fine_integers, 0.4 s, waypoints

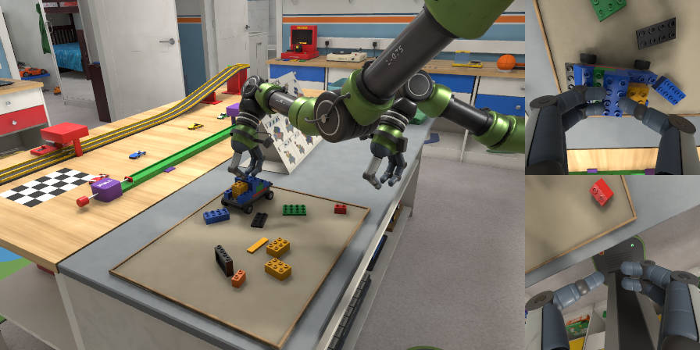R 302 1 119, 0 0 -100, -14 -99 0, 21, tips 0 -19 130, 12 18 131, -12 18 131. L 647 114 83, -2 1 -100, -11 99 1, 15, tips 0 16 129, 12 -16 131, -12 -16 131. Base. Camera -46 802 533, 62 -67 -41, -74 -67 -3
30245,133,11863,31301,-2225,5,2058,0,-1929,12950,1151,1841,13050,-1152,1837,13053,64683,11449,8325,1706,-31172,-153,1464,0,1589,12911,1151,-1573,13064,-1152,-1596,13118,0,0,0

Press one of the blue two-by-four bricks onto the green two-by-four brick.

30260,136,11837,31298,-2226,10,2092,0,-1952,12960,1152,1896,13101,-1151,1805,13102,64162,12142,10318,1592,-31621,36,2349,0,2096,12919,1151,-2020,13073,-1152,-2096,13125,-5,-14,-2
